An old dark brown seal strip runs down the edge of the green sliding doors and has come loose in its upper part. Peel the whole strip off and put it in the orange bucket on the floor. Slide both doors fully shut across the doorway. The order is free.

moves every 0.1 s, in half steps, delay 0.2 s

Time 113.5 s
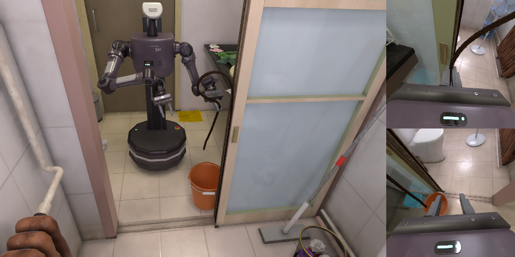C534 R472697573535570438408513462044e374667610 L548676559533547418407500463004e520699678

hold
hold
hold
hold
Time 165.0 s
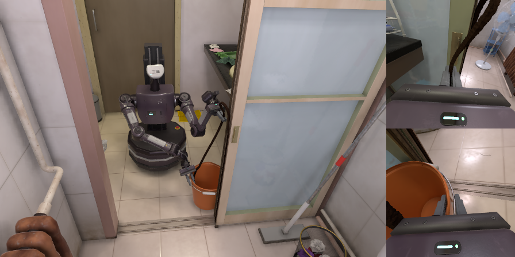C534 R515829557537570440409514460020e414761614 L559690558547524415412500452004e527756628

L533468509497480499500
L523478506500486500500
R500498500 L515486504500490500500
hold
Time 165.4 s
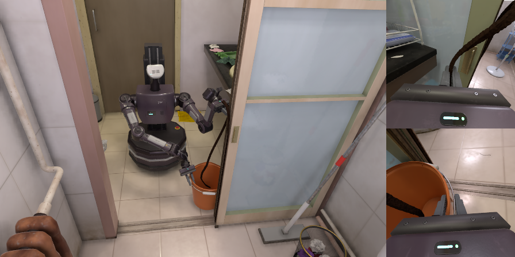C534 R515829557538570439409514460020e414761614 L568684559560524424421500438004e537749632

hold
hold
hold
hold
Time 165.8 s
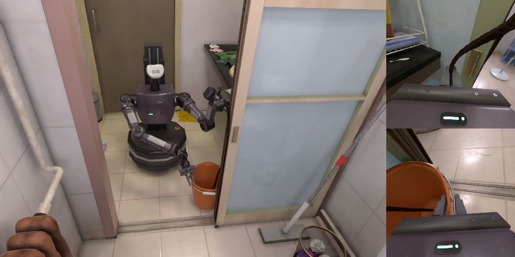C534 R515829557538570440409514460020e414761614 L569683559562524425423500436004e539748633

L497496502
hold
hold
hold
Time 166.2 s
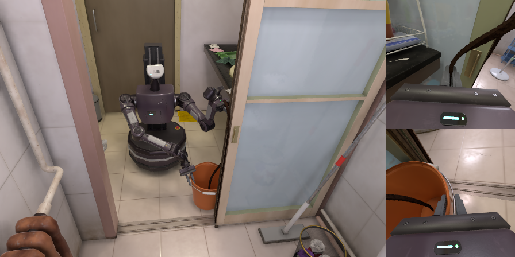C534 R515829557538570439409514460020e414761614 L569683559562524425423500436004e538748633

hold
hold
hold
hold
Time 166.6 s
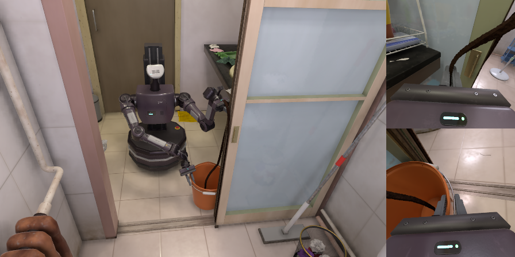C534 R515829557538570439409514460020e414761614 L569683560562524425423500436004e538748633

hold
hold
hold
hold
